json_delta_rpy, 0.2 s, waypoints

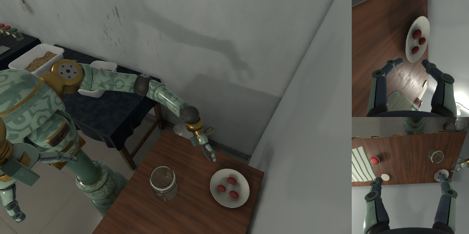R 396 -101 421, 0 0 -100, 0 100 0, 83, tips 0 -50 96, 0 49 97. L 551 222 63, 68 -39 -62, 54 -30 79, 29, tips 0 23 97, 0 -16 97. Camera 629 -81 699, -35 51 -79, 87 49 -7

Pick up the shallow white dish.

{"right": {"position": {"x": -0.1, "y": -0.1, "z": 0.0}, "rotation": {"roll": 0.1, "pitch": -0.1, "yaw": 0.0}}, "left": {"position": {"x": 3.1, "y": -1.4, "z": -10.2}, "rotation": {"roll": 0.1, "pitch": 0.0, "yaw": 0.0}, "grip": 0.17, "thumb": {"thumb_x": 0.0, "thumb_y": -9.5, "thumb_z": -1.5}, "index": {"index_x": 0.0, "index_y": 11.0, "index_z": -3.5}}}
